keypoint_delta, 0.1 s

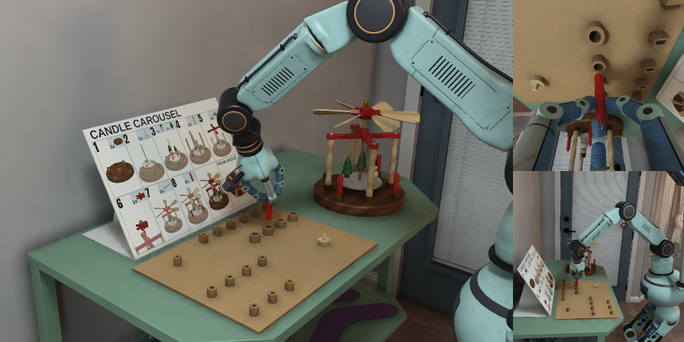R 40 516 1219, 31 89 32, -32 -22 92, 18, tips 0 -11 146, 11 11 146, -21 12 146. Base. Camera 1436, 1 35 94, 100 -2 0

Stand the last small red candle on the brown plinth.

R500500500495497514505504486t500507497i495492497m500500500 B501496500
